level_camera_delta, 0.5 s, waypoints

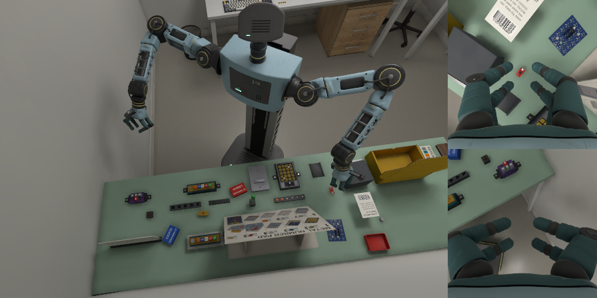R -490 1014 627, -22 82 -53, -93 -1 38, 28, tips 19 -22 109, 19 22 109, -19 22 109, -19 -22 109. L 475 1092 360, 27 93 -26, -69 0 -73, 28, tips 19 22 131, 19 -22 131, -19 -23 131, -19 22 131. Base. Camera 2055, -6 89 45, 100 6 0

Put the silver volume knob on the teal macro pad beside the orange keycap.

R501499500500500500501t500500500i500501500m500500500r500500500 L671515384501471501499i500500500m500501500r500500500 B500500500
